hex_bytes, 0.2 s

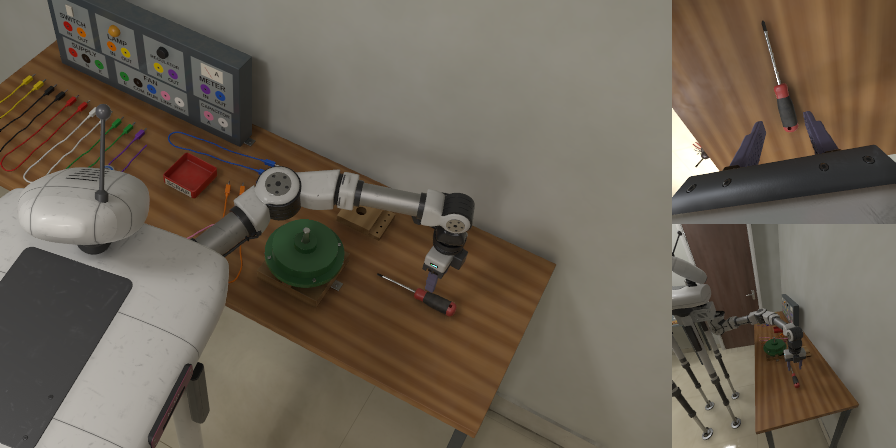R 344 1463 1030, 0 100 -1, 53 1 85, 54. Base. Camera 1569, 6 78 62, 100 -8 0

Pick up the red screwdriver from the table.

7B18088DB7F68007C1828800800800
